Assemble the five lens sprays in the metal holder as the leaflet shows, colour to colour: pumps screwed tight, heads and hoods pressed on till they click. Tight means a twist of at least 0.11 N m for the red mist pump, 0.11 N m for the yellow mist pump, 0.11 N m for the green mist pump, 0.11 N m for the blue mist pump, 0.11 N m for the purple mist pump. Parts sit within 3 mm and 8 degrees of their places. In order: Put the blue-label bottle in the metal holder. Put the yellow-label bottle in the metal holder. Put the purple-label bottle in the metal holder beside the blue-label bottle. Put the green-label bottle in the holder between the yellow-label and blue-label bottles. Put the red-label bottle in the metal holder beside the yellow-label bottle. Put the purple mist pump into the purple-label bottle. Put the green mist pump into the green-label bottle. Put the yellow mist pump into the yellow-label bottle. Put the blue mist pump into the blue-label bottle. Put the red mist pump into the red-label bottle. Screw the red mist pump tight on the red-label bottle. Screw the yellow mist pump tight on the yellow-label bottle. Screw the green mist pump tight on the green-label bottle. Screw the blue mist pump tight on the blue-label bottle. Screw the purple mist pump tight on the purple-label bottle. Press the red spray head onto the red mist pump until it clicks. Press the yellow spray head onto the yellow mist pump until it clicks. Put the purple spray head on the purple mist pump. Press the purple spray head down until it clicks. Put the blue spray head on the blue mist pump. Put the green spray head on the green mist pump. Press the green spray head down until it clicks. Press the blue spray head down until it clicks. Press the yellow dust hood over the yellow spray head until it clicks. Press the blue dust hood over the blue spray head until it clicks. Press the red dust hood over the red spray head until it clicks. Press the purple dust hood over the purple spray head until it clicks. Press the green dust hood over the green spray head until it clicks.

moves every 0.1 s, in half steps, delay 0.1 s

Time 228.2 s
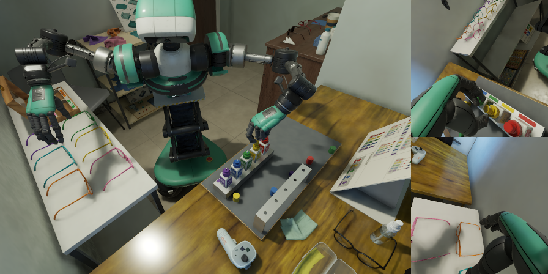C544 R380606376500600499522499402096t515488623i521606624m504606625r487607622l472604602e337574474 L541634385498600496597502522025t514473624i524433625m506434625r490458559l478460554e580604469

Li500500501r500500502l500500501
Lt500502501i499497502m500501500
Lt500510502i498487503m499509494
Lt500523502i495475501m499521476r500500501l500500501
Lt501531499i495470498m500520461r500500502
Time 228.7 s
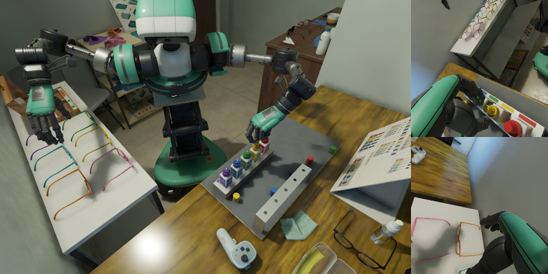C544 R380606376500600499522499402096t515488623i521606624m504606625r487607622l472604602e337574474 L541634385498600496597502522031t514477625i523427627m506435623r490459563l478460556e580604469

Lt501527497i494476496m501513463r500500502l501501503
Li496488497m501503480r500500502
Li497496498m500502492
Lm500500495
Li499502501m500500495
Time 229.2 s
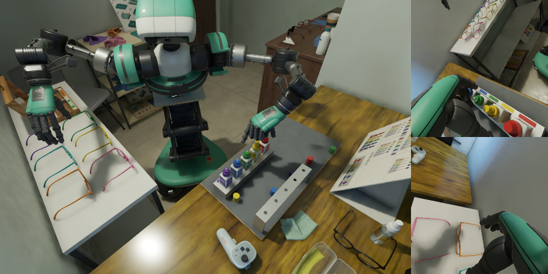C544 R380606376500600499522499402096t515488623i521606624m504606625r487607622l472604602e337574474 L541634385498600496597502522070t515511623i516395624m506457579r490459566l479461560e580604469

L515500496496498499500t500495501i500511502m500499497
L540502487492494497500t500489501i500516501
L568514479480488493500t500486501i500514501
L589534471468480489500t500488500i500511500
L597554470460474483500t500488500i500512500
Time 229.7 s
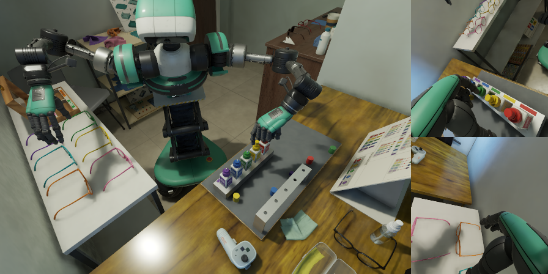C544 R380606376500600499522499402096t515488623i521606624m504606625r487607622l472604602e337574474 L549635382501599489596502526053t515501625i515410625m506456574r490459566l479461560e581605471

L594570471456470479500t500488500i500511500
L577580477460474480500t500488500i500504500e513510562
L555584483468480483500t499500500i500501500
L531572488480486487500t500497500i500507499m500500499r500500499l500500499
L517558490490492493500t500499500i500503500m501500500r500501500l500499500
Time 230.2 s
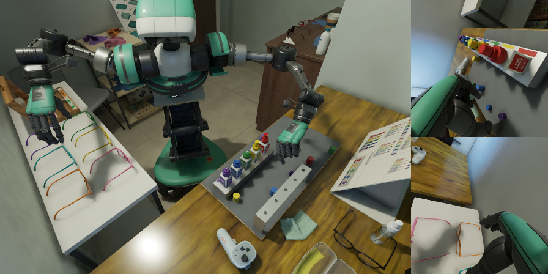C544 R380606376500600499522499402096t515488623i521606624m504606625r487607622l472604602e337575474 L571653374521589460588500548031t515485625i515422626m506456574r490459566l479461560e584608485

L508536493t500496500m501500500l500499500
L502516497497500500500t500497500i500502500m500500501l500500501
Lt501491499i501509499m500500498r500499498l500500498
L499498502t500498500i500501500m499500500r500499500l500501500
Li500496500r500500501
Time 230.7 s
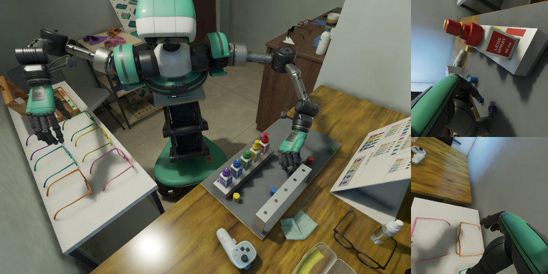C544 R380606376500600499522499402096t515488623i521606624m504606625r487607622l472604602e337575474 L574661372525587457586500551023t515481624i515429625m507456574r490460565l478461559e584610486

Lm500500501
hold
hold
L502512497t500495500i500503500
L505524494t500493500i500504500
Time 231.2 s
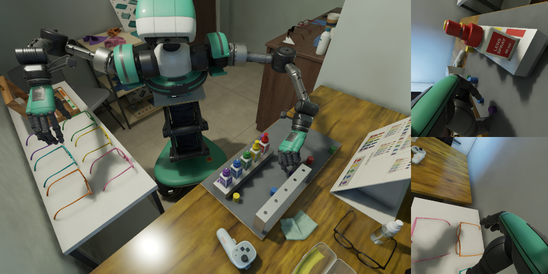C544 R380606376500600499522499402096t515488623i521606624m504606625r487607622l472604602e337575474 L574661372525586457586500551025t515481625i516425625m506456574r490460566l478462560e584610486

L505530494
L504526495t500495500i500504500
L502518497t500495500i500504500
L502512497t500495500
Lt500495500i500504500
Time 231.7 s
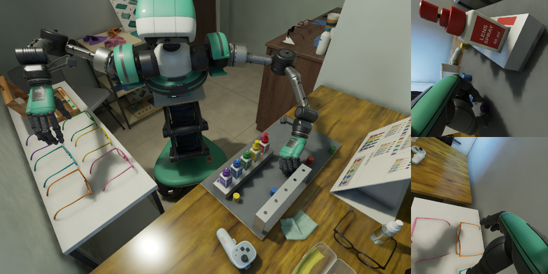C544 R380606376500600499522499402096t515488623i521606624m504606625r487607622l472604602e337575474 L575668371525587457586500551013t515472625i516432625m506456574r490460566l478462560e584612484

L500502500t500496500i500504500
Lt500495500i500504500
Lt500495500i500504500
Lt500495500i500504500
L499496502t500494500i500505500
